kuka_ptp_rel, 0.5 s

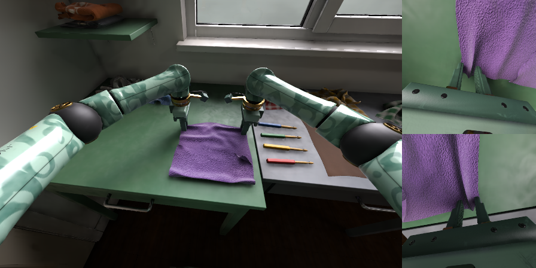R joints 93 19 -75 65 111 -113 -8, 648 -135 774, 0 1 -100, 100 -2 0, 24. L joints 94 16 -78 62 112 -111 -9, 650 114 774, 0 -1 -100, -100 0 0, 24. Torso joints 170. Base. Head 5 48. Camera 225 7 1199, 67 6 -74, 9 -100 0

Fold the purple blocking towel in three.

R: PTP_REL {A1 -0.13, A2 0.80, A3 -0.25, A4 1.94, A5 0.01, A6 -0.04, A7 1.14}
R: GRIP(14.5)
L: PTP_REL {A1 -0.16, A2 0.83, A3 -0.13, A4 1.93, A5 -0.03, A6 0.15, A7 1.09}
L: GRIP(14.4)
